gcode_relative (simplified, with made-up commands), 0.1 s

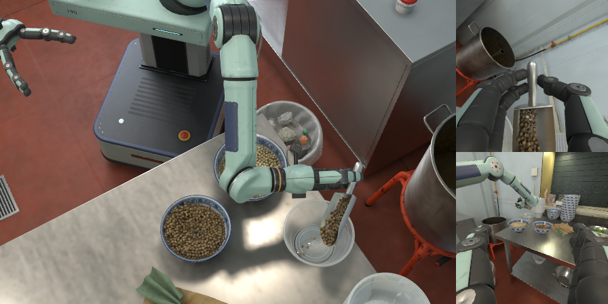R 492 -87 294, 31 95 -7, 95 -31 -3, 152, tips 0 -92 177, 15 90 178, -15 90 178. L 585 740 228, -37 91 -19, 29 31 90, 13, tips 0 20 176, 15 -16 178, -15 -15 178. Camera 1273 612 1547, -45 -12 -88, -26 97 0

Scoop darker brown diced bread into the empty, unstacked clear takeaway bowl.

T2 G91 G1 X-0.8 Y-1.4 Z1.4 A3.9 B0.9 C0.2 S0.0
